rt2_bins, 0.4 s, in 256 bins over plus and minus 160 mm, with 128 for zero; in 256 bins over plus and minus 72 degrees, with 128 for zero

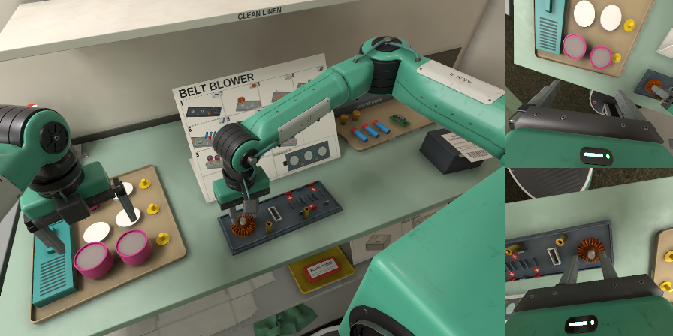R 466 116 53, 0 0 -100, 14 99 0, 40. L 491 390 187, 0 0 -100, 0 -100 0, 110. Base. Camera 96 294 610, 62 -35 -70, -52 -85 -4

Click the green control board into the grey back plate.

0 137 56 140 128 128 128 163 128 128 128 128 128 128 0 128 128 128
